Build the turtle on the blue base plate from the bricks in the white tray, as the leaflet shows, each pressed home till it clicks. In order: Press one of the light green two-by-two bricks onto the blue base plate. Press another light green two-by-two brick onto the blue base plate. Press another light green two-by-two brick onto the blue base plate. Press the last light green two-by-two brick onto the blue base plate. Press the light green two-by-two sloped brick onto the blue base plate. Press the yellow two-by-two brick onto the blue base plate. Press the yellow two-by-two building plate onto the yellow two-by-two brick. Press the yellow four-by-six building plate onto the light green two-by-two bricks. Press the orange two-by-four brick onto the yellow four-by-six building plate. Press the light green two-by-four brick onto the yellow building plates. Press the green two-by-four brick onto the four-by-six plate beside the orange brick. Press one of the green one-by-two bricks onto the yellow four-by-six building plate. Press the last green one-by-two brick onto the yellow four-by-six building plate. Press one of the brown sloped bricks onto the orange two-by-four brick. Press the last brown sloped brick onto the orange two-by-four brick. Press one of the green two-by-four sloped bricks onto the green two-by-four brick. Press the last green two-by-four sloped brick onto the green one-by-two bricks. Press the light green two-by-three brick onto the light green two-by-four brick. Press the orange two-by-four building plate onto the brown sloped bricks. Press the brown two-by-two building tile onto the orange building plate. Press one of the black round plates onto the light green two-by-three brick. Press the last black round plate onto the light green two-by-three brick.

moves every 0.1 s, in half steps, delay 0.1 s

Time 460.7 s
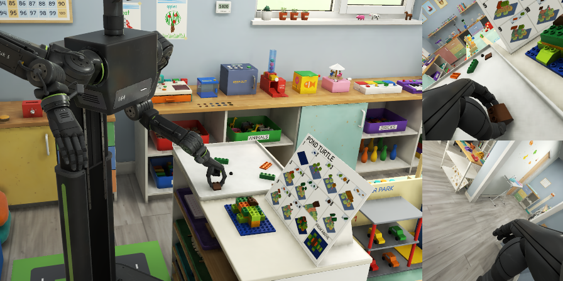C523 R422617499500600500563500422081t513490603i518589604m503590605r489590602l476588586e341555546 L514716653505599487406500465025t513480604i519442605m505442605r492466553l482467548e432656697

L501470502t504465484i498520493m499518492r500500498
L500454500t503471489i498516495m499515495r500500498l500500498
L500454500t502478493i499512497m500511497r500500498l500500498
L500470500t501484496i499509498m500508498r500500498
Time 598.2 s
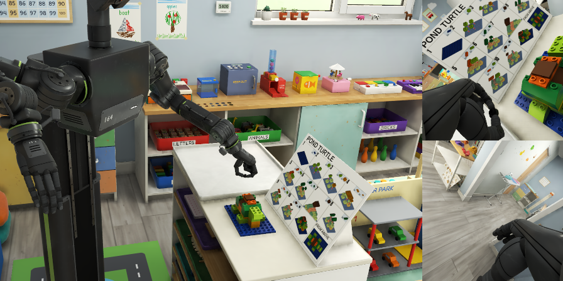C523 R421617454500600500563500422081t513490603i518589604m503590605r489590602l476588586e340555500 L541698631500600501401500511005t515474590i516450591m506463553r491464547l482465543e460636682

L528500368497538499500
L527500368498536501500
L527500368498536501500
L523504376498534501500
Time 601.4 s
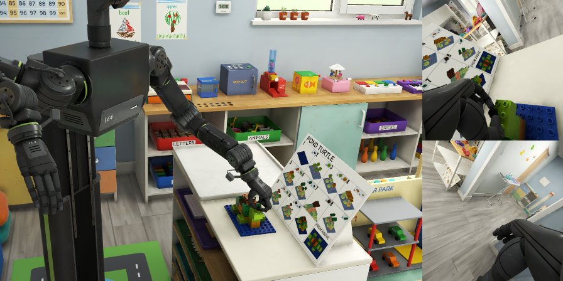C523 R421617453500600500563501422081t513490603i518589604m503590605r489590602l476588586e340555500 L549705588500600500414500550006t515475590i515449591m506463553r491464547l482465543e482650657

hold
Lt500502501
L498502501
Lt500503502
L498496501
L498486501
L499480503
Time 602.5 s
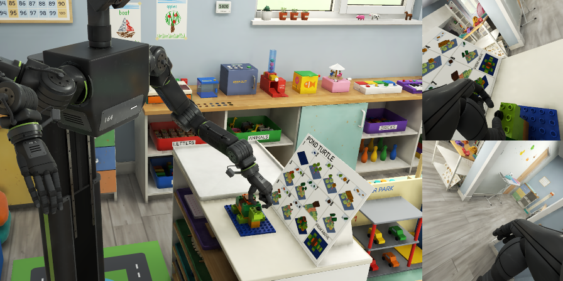C523 R421617454500600500563501422081t513490603i518589604m503590605r489590602l476588586e340555500 L549701588500600500414500550009t515477591i515446591m506464557r491466550l482466545e483649658

L500500500m500500504l500501503
Lr500500502l501501503
Ll500500502
L498502501500502500500t500497499i500503500r500501503l500500502
L498502501496514502500t500495499i501505500
L498500501491528506500
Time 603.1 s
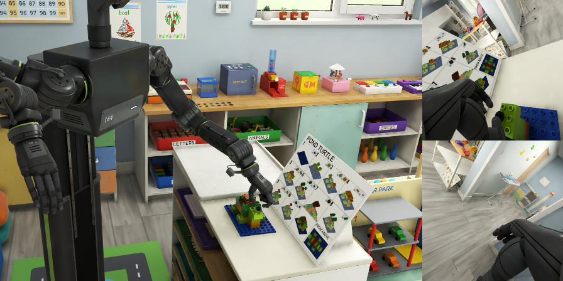C523 R421617454500600500563501422081t513490603i518589604m503590605r489590602l476588586e340555500 L549701588500600500414500551008t515476591i515446592m506464562r491466554l482467549e483649658

L501500502489538509500t500497500i501505500
L501500502489542509500i500504500
L501500502489544509500
L501498502489544511500t500498500
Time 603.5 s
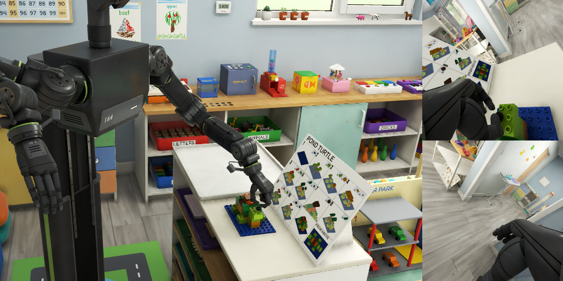C523 R421617454500600500563501422081t513490603i518589604m503590605r489590602l476588586e340555500 L549700588496600496425499566001t515471590i516452592m506464562r491467555l482467550e487644662

L501498502490544513500t500501500
L501498502490544513500t500495497i501506497m500500499r500500499l501500499
L500498500490544513500t500499500i500501500m500500501r500500501l501500500
L502498499490544513500t501496499i501503499m500499500r501500500
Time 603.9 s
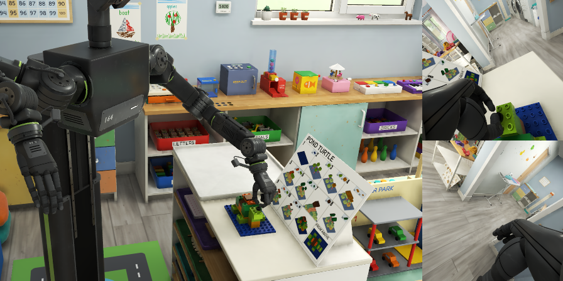C523 R421617454500600500563500422081t513490603i518589604m503590605r489590602l476588586e340555500 L549700588489599493441499581000t515471590i515453592m506464562r491467555l482467550e494638663

L502498499493544514500t500500502i499497502m500499501r500500501
L502498499494542513500t500500501
L499500498496530510500
Li500499500
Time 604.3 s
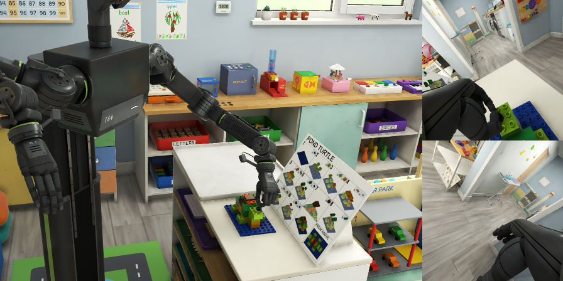C523 R421617454500600500563500422081t513490603i518589604m503590605r489590602l476588586e340555500 L549700588479597492464500593000t515468590i516455591m506463562r492467555l482467550e498638658

L498502501499506503500
L498500501
hold
hold
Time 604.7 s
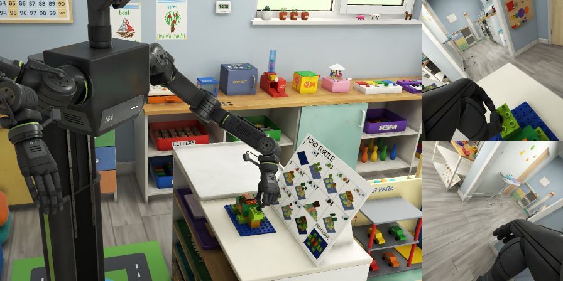C523 R421617454500600500563501422081t513490603i518589604m503590605r489590602l476588586e339555500 L549699587475596493474500596000t515468590i516453592m506463563r491467556l482467550e500638656

hold
hold
L499500503
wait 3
L498512501
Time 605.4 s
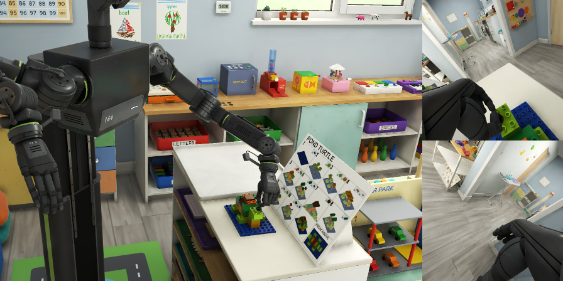C523 R421617454500600500563501422081t513490603i518589604m503590605r489590602l476588586e340555500 L549699588475597493474500596000t515468590i516453592m506463563r491467556l482467550e500638656

L498520501
L498522501502502499500
L498516501
L500512500
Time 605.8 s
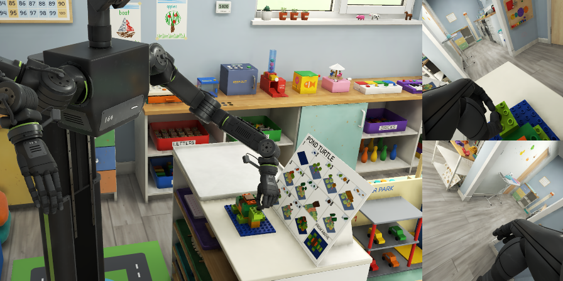C523 R421617454500600500563501422081t513490603i518589604m503590605r489590602l476588586e340555500 L549702588475597493474500597000t515468590i516453592m506463563r491467556l482467550e499639655

L498510501
L498512501
L498512501
L498512501
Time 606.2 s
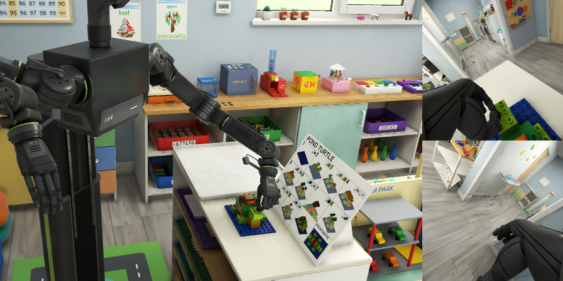C523 R421617454500600500563500422081t513490603i518589604m503590605r489590602l476588586e340555500 L549703588475597494474499597000t515467589i516453592m506463563r491467556l482467550e500639654

Lt499501502
L500506500t498502503
L500502500
L500498500
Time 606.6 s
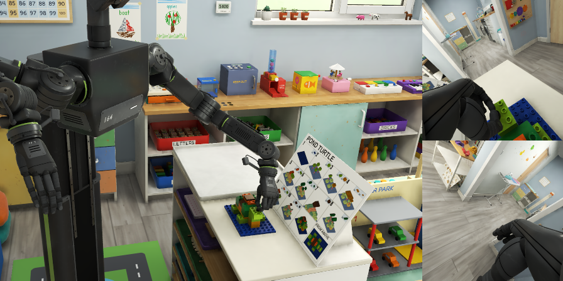C523 R421617454500600500563500422081t513490603i518589604m503590605r489590602l476588586e340555500 L549703588475597494475499597000t516467589i516453592m506463563r491467556l482467550e500639654

L503492501t497503503
L510476504
L518464508
L517468506t501500499
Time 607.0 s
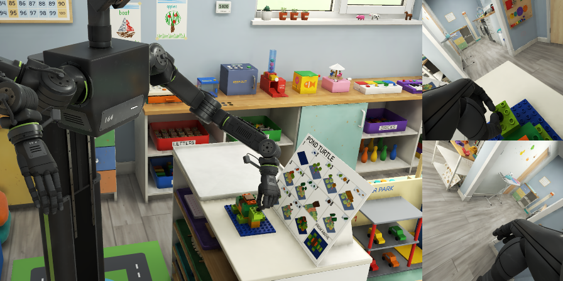C523 R421617453499600500563501422081t513490603i518589604m503590605r489590602l476588586e340555500 L550701588475597494475499597000t513469592i516453592m506463563r491467556l482467550e500639655

L510482504t501499499
Lt501499499
Lt501499499
hold
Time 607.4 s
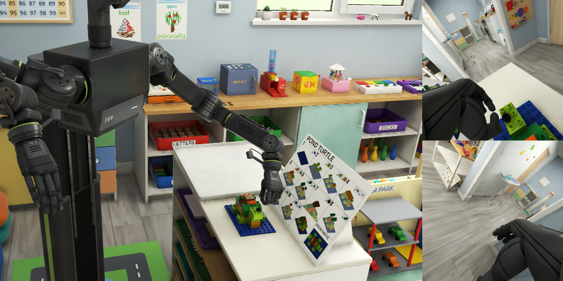C523 R421617454500600500563501422081t513490603i518589604m503590605r489590602l476588586e339555500 L552697588475597494475499597000t514468591i516453592m506463563r491467556l482467550e501637655

hold
L488488518t500505500i499494500e495482530
L476474538499498498500t500511500i499489500
L458472567499496498500i499490500
L444480592499492498500t499507500
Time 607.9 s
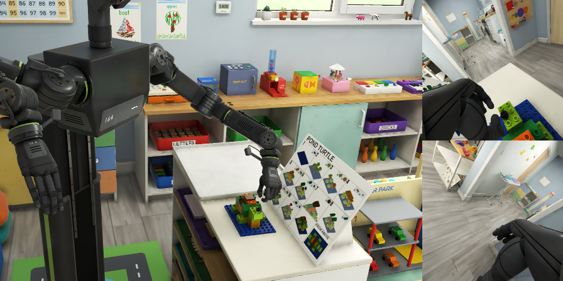C523 R421617453499600500563501422081t513490603i518589604m503590605r489590602l476588586e339555500 L551695590476597494474499597005t515473591i515448592m506463563r491467556l482467550e500635659

L438490609500488500500
L440496619500484500500
L449500624501480497500
L457502628501478497500
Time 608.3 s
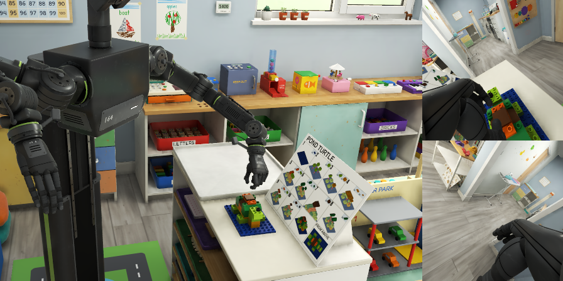C523 R421617454500600500563500422081t513490603i518589604m503590605r489590602l476588586e339555500 L540692610478597492467500594014t514479591i514442592m506463563r491467556l482467550e492625676

L470502629503474497500
L485502629503472497500
L508504626504468494500
L526506623504466494500e477454522
